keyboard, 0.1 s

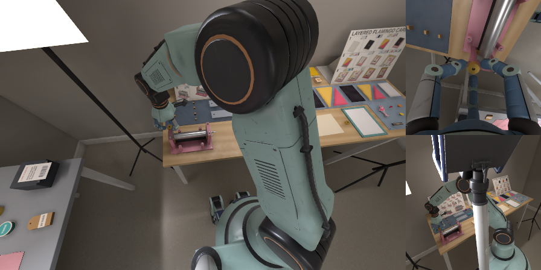R -154 551 348, 0 100 -1, -11 -1 -99, 31, tips 0 -23 147, 20 12 147, -20 12 147. Base. Camera 694, 0 88 48, 100 0 0

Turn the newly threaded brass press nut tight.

> f2 q13 x1
